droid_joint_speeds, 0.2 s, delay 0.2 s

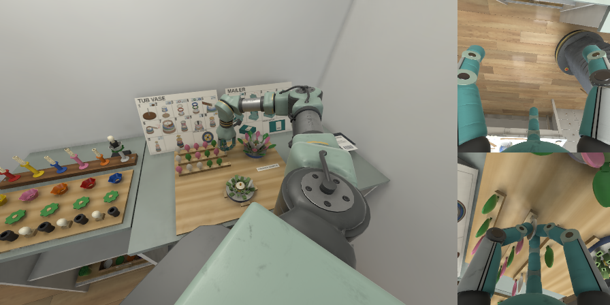R joints 86 74 -101 93 -120 87 31, 451 -501 77, 5 -2 -100, -81 58 -5, 3, tips 0 -10 146, 6 6 144, -8 6 145. L joints 115 44 -100 74 -120 127 -105, 554 333 340, 0 0 -100, 0 -100 0, 142, tips 0 82 147, 71 -41 147, -71 -41 147. Torso joints 375. Base. Head -51 45. Camera 78 -65 612, 45 -55 -70, -77 -63 0

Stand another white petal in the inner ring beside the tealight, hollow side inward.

[0.08, 0.25, 0.00, 0.30, 0.12, -0.02, -1.12, 1.00, 0.000, 0.000, 0.000, 0.002, -0.006, 0.003, -0.005, -0.004, 0.000, 0.00, 0.00, 0.00, 0.00, 0.00, 0.00, 0.00, 0.00, 0.000, 0.000, 0.000, 0.000, 0.000, 0.000, 0.000, 0.000, 0.000, 0.000, 0.000, 0.000, 0.00, 0.00, 0.00]
